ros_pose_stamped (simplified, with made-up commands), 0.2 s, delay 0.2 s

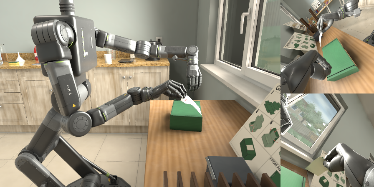R 511 -69 945, 88 -16 -44, 43 -8 90, 0, tips 16 42 124, 21 52 126, 5 53 124, -12 48 121, -28 49 110. L 583 152 910, -1 -5 -100, 9 99 -5, 0, tips 14 -39 124, 21 -48 125, 4 -49 125, -12 -51 122, -28 -53 109. Base. Camera 373 -920 1216, -6 95 -29, 100 6 -3
right_pose: {position: {x: 0.5108, y: -0.0695, z: 0.9446}, orientation: {x: 0.653, y: 0.541, z: 0.340, w: 0.407}}
right_gripper: {position: 0.0000}
right_thumb: {thumb_x: 0.0164, thumb_y: 0.0418, thumb_z: 0.1238}
right_index: {index_x: 0.0207, index_y: 0.0522, index_z: 0.1261}
right_middle: {middle_x: 0.0045, middle_y: 0.0535, middle_z: 0.1239}
right_ring: {ring_x: -0.0120, ring_y: 0.0481, ring_z: 0.1207}
right_little: {little_x: -0.0279, little_y: 0.0491, little_z: 0.1096}
left_pose: {position: {x: 0.5830, y: 0.1518, z: 0.9097}, orientation: {x: -0.046, y: -0.999, z: 0.026, w: 0.003}}
left_gripper: {position: 0.0000}
left_thumb: {thumb_x: 0.0136, thumb_y: -0.0387, thumb_z: 0.1236}
left_index: {index_x: 0.0212, index_y: -0.0480, index_z: 0.1248}
left_middle: {middle_x: 0.0044, middle_y: -0.0492, middle_z: 0.1249}
left_ring: {ring_x: -0.0122, ring_y: -0.0506, ring_z: 0.1217}
left_little: {little_x: -0.0275, little_y: -0.0528, little_z: 0.1095}
base: {forward: 0.0000, left: 0.0000, turn_left: 0.000}

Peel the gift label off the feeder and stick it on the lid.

right_pose: {position: {x: 0.5236, y: 0.0288, z: 0.9424}, orientation: {x: 0.663, y: 0.532, z: 0.333, w: 0.409}}
right_thumb: {thumb_x: 0.0183, thumb_y: 0.0534, thumb_z: 0.1197}
right_index: {index_x: 0.0200, index_y: 0.0432, index_z: 0.1229}
right_middle: {middle_x: 0.0047, middle_y: 0.0501, middle_z: 0.1229}
right_ring: {ring_x: -0.0120, ring_y: 0.0480, ring_z: 0.1207}
right_little: {little_x: -0.0278, little_y: 0.0495, little_z: 0.1096}
left_pose: {position: {x: 0.5828, y: 0.1526, z: 0.9097}, orientation: {x: -0.046, y: -0.999, z: 0.026, w: 0.003}}
left_gripper: {position: 0.0001}
left_thumb: {thumb_x: 0.0138, thumb_y: -0.0428, thumb_z: 0.1221}
left_index: {index_x: 0.0216, index_y: -0.0491, index_z: 0.1248}
left_middle: {middle_x: 0.0040, middle_y: -0.0498, middle_z: 0.1252}
left_little: {little_x: -0.0276, little_y: -0.0534, little_z: 0.1095}
base: {forward: -0.0002, left: 0.0000, turn_left: -0.001}
